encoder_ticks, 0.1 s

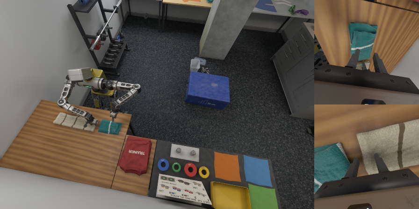R joints 85 -3 -102 77 -98 80 -98, 433 72 855, 10 -7 -99, 0 -100 7, 46. L joints 84 95 -77 129 -88 71 -62, 370 333 1000, 37 -19 -91, 91 -9 40, 40. Torso joints 401. Base. Camera 859 854 2361, -48 -6 -87, -17 98 2
3020,2014,883,2922,929,2958,930,46,3006,3125,1176,3517,1045,2855,1339,40,401,0,0,2048

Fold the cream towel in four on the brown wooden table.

3009,2009,875,2916,921,2949,933,46,3006,3125,1176,3517,1045,2855,1339,40,401,0,0,2048
